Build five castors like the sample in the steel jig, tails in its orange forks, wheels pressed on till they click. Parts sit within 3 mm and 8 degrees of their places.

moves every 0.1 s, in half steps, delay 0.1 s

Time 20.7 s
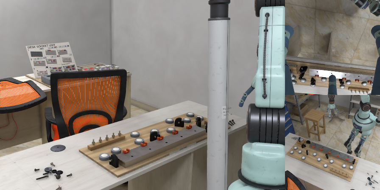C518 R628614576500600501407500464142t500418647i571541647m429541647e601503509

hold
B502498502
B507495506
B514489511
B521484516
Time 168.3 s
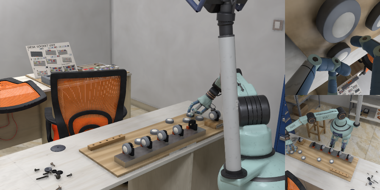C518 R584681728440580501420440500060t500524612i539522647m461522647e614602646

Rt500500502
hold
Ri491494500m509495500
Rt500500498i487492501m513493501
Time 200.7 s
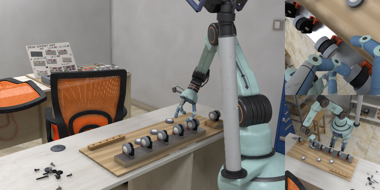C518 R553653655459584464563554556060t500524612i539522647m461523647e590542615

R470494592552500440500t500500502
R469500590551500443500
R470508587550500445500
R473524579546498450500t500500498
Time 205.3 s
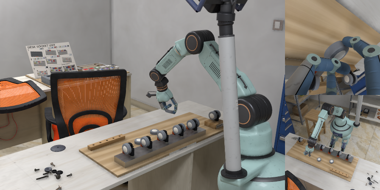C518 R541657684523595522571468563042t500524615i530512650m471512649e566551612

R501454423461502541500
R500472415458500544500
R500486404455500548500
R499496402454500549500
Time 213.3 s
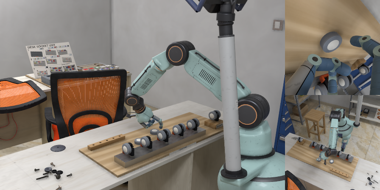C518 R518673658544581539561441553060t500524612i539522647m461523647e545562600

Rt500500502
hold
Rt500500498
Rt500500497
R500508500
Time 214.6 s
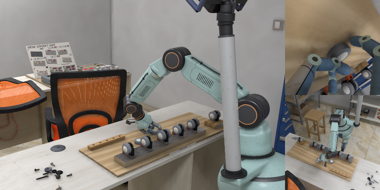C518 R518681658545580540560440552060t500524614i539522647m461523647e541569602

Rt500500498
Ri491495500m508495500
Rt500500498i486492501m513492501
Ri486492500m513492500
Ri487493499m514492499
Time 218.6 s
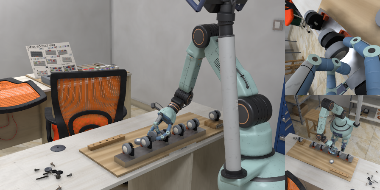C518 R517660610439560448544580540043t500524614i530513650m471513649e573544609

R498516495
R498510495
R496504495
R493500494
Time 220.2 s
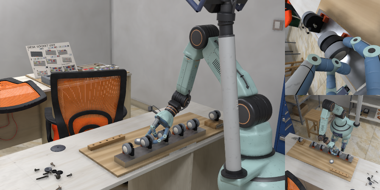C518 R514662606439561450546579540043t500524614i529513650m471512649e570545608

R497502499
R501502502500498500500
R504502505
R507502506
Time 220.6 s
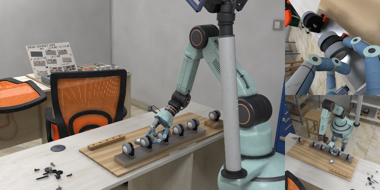C518 R514662606439561449546579540043t500524615i529514650m471512649e570545608

hold
R499500498
hold
hold
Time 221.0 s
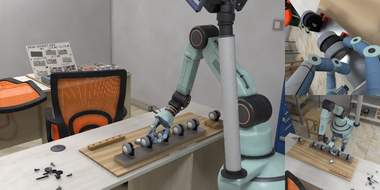C518 R514663606439561449545579540043t500524615i530514650m471512649e570545609

hold
Ri509505500m490506500
Ri516509500m485509500
Ri517510500m484509500
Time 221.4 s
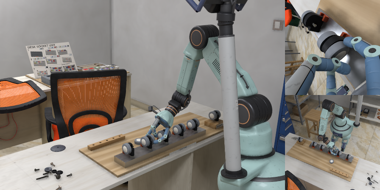C518 R514663606439561449545579540047t500524614i532515650m468514649e570545609

Ri511507499m489507499
Ri500502498m500503498
Ri495500497m504501498
Ri494499498m505500499
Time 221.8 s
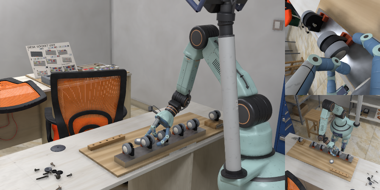C518 R514663606439561449546579540065t500524615i544523649m457522648e570545609

Rt500500499
Rt500500496
Rm501500499
Rt500499496i500500499
hold
R500498500
R500494500
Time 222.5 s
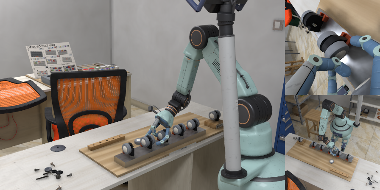C518 R514663606439561449546579540059t500524610i539522647m461522646e570545609

R500486500
R498474501501500497500t500500501
R495464504504500494500
R491460508510500483500t500500501
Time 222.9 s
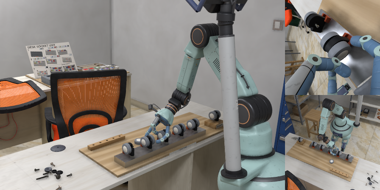C518 R514659606439561449546579541060t500523609i539522646m461522646e572543606

R485460515518500470500t500500501
R477466523528502455500t500500502
R472476530536504443500
R466484532542506440500t500500502
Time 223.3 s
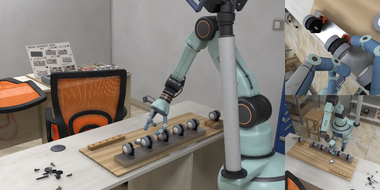C518 R512652610455579459562561549060t500524611i539522646m461522646e574534595

R462490534545506439500t500500502
R463498531545508439500t500500502
R464506533545508439500
R466524532543506444500t500500498
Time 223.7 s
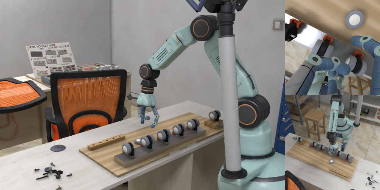C518 R505650618496599489582510557060t500523614i539522646m461522646e565535587

R470544531539506448500t500500497
R477564523531506456500
R482580519529504461500
R487580515526502469500
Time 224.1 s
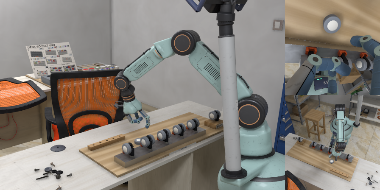C518 R500658625533593515579464549060t500524611i539522646m461522646e545551588

R490572511520502476500
R492554508514502483500t500500501
R498532505510500487500
R499516503t500500501
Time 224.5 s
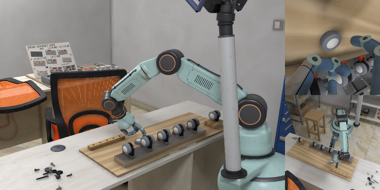C518 R497672628550582528572443540060t500524611i539522646m461522646e532570588

Rt500500502
Rt500500502
R502500499
Rt500500498
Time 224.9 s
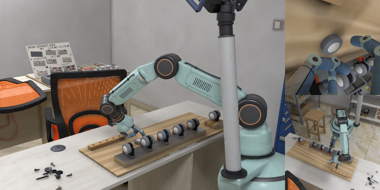C518 R497674629552580530570440539060t500524614i539522646m461522646e531573587

R500508500t500500497
R500516500
R500524500
R500530500
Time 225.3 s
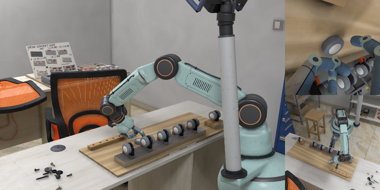C518 R497676628552580530570440539060t500524611i539522646m461522646e530574588

R500524500
R500516500t500500501
R500508500
Rt500500502
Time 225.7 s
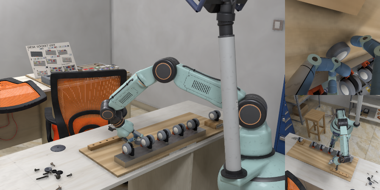C518 R497681629552580530570440539060t500524611i539522646m461522646e529578588

Rt500500502
Rt500500502
Ri492496500m510495500
Rt500500498i487493501m513493501
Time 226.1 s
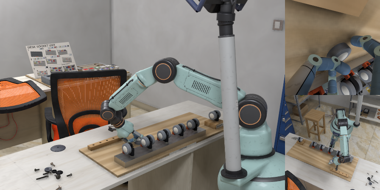C518 R497681629552580530570440539060t500524614i539522646m461522646e529578588

Rt500500497i487493501m513493501
Ri487493500m513493500
Ri486493499m514493499
Ri484493498m516493498
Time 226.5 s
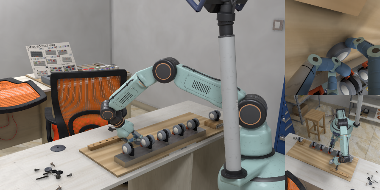C518 R497681629552580530570440539046t500524611i531517648m470516649e529578588

Rt500500501
hold
Rt500500502
Rt500500502
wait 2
R500498500
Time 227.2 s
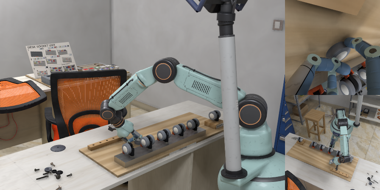C518 R497680628552580530569440539045t500524614i530516650m470516650e529578588

R499490498
R500472496496500506500
R502452490491500510500
R502430484486498517500
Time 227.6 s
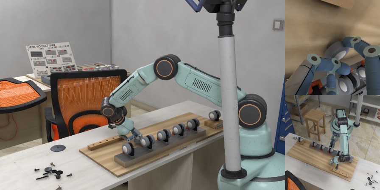C518 R497676628550582528571443540042t500524614i530513650m471512650e530575588

R501416478480498524500
R502404471473498529500
R503404468471496532500
R504418463467496539500
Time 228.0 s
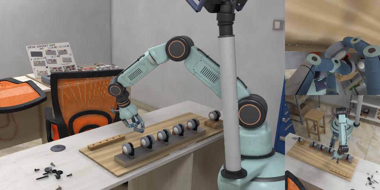C518 R497658622532593515579465550042t500524614i530513650m471512650e542555586

R504438459463496545500
R506462454461494550500
R505480447458492553500
R505498447457494556500
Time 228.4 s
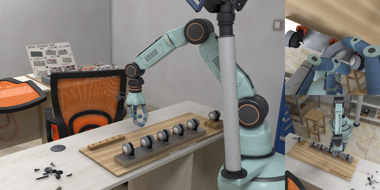C518 R497646611498599489581508558042t500524614i530513650m471512650e560537585

R504512448456494559500
R504530450458494560500
R504544455463496555500
R504552463471498548500
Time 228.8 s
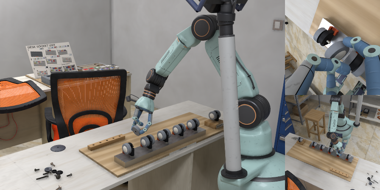C518 R497650598460582459564557552042t500524614i530513650m471512650e568533588

R502552469476498539500
R501540478482498528500
R501526487488500518500
R501514493
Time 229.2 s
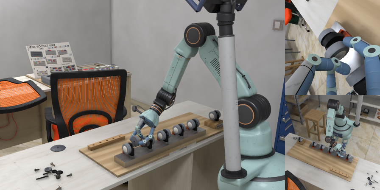C518 R497659592441561447545579541042t500524614i530513650m471512650e562543599

hold
hold
hold
R499508498500502500500
R499516494502504499500
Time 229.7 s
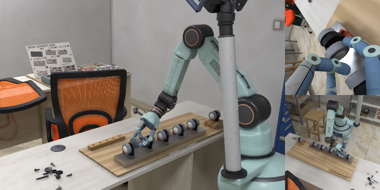C518 R497660592440560447544580541042t500524614i530513650m471512650e562544600

R499514492
R497508493
R495504493
R493502494
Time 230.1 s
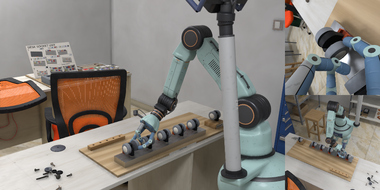C518 R496662590440561448545580541042t500524614i530513650m471512650e561545600

R493500494
R493500494
hold
hold
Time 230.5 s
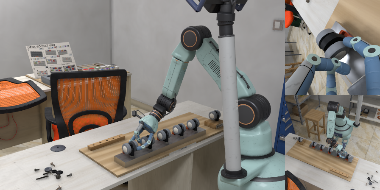C518 R495662589440561448545580541042t500524614i530513650m471512650e560545599

R500500500
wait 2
R497500497
R492500492
R490500491
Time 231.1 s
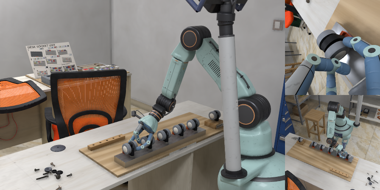C518 R494662588440561448545580541042t500524614i530513650m471512650e559546599

R491500493
R493500494
R493502494
R497502499
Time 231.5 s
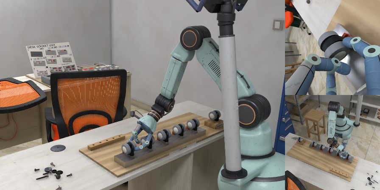C518 R493662587440561448545579541042t500524614i529513649m471511650e559545598

R503502503
R506502504500498500500
R507502506
R503500503
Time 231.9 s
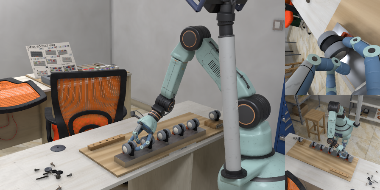C518 R494663588440561448545579541042t500524614i529513650m471511650e559545599

R499500498
hold
hold
Rt500500501i509505500m491505500
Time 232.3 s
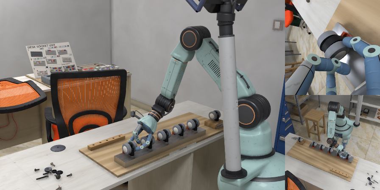C518 R494663588440561448545579541042t500524614i530513650m471511650e559546599

Ri516509500m484509500
Ri516509500m484509500
Ri512508499m489508499
Ri500503498m499504498
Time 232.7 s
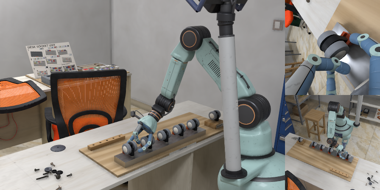C518 R494663588440561448545579541063t500524615i543520650m458519650e559546599

Ri495501498m504502498
Ri494500498m505500498
Rt500500497m503500499
Rt500500496m501500499
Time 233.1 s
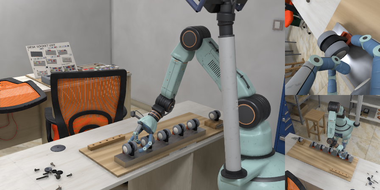C518 R494663588440561448545579541060t500524614i539522647m461522647e559546599

Rt500500496
Rt500500497
Rm500501500
R498498501t500487516i487492500m513493500
R498494501t500453535i497498500m503499500
R500488500t500432534i509505500m491506500
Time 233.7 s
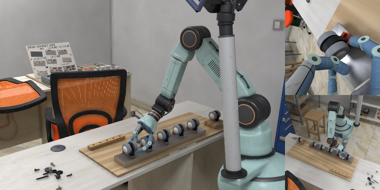C518 R494662588440561448545579541048t500518619i534519647m466519647e559546599

R500476500t500429519i524514499m476514499
R497464497t500426508i531518499m469518499
R492460492t500436496i528516499m473516499
R501448497501500497500t500471498
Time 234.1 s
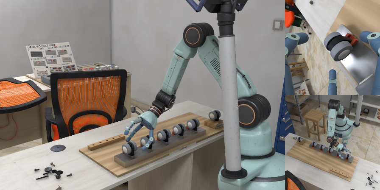C518 R493655588440561448545579541132t500424646i563536647m437537647e563540595

R513442499506500493500t500493500
R523440497511500486500t500505503m498501500
R538436488520498476500t500504502
R552432484528498468500t500502501
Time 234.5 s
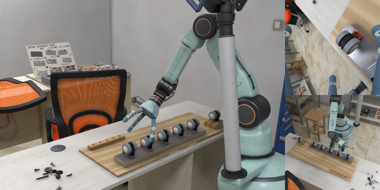C518 R498644587445569452551573546142t500416646i572541647m429541646e570532589

R564430481533500461500
R569430479537500455500
R570430480539498455500
R568432481538498457500
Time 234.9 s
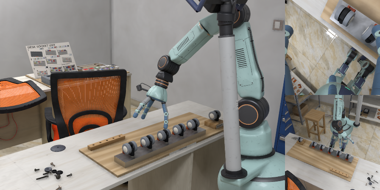C518 R513629583469591473568541561142t500418646i572541647m429541647e590519571

R561440484535500461500
R552452488529500466500
R535466491519500474500
R522478495513500484500
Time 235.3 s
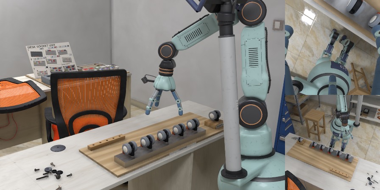C518 R526617580494600496574507567142t500418647i571541647m429541647e604516563

R510490498
R504498498
hold
hold
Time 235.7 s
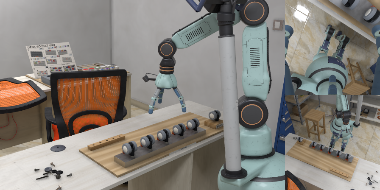C518 R528615580499600500575501567142t500418647i571541647m429541647e605516563

hold
hold
hold
hold
